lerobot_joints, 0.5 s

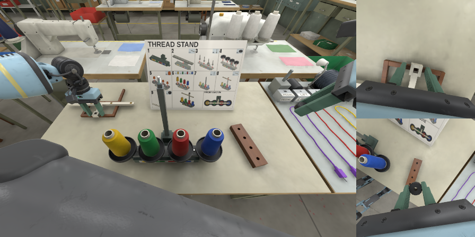R joints 118 50 -58 110 -82 103 -1, 493 -221 1003, 12 23 -97, 88 -47 0, 29. L joints 132 77 -113 95 -83 84 -146, 438 497 786, -17 -5 -98, -30 95 0, 47. Torso joints 328. Base. Head 17 53. Camera 210 22 1220, 57 17 -80, 29 -96 0
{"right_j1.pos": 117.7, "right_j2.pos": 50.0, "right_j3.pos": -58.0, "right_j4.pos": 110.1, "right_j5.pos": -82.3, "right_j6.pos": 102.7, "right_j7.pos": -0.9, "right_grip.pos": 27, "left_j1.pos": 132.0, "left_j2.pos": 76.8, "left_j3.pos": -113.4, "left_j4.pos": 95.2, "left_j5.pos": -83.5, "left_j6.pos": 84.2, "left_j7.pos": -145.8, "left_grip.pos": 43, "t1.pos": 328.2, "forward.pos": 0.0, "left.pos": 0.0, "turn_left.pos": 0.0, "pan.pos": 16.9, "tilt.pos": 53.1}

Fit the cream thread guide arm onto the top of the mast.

{"right_j1.pos": 117.7, "right_j2.pos": 50.0, "right_j3.pos": -58.0, "right_j4.pos": 110.1, "right_j5.pos": -82.3, "right_j6.pos": 102.7, "right_j7.pos": -0.9, "right_grip.pos": 13, "left_j1.pos": 132.0, "left_j2.pos": 76.8, "left_j3.pos": -113.4, "left_j4.pos": 95.1, "left_j5.pos": -83.5, "left_j6.pos": 84.2, "left_j7.pos": -145.8, "left_grip.pos": 10, "t1.pos": 328.2, "forward.pos": 0.0, "left.pos": -0.1, "turn_left.pos": 0.0, "pan.pos": 16.9, "tilt.pos": 53.1}
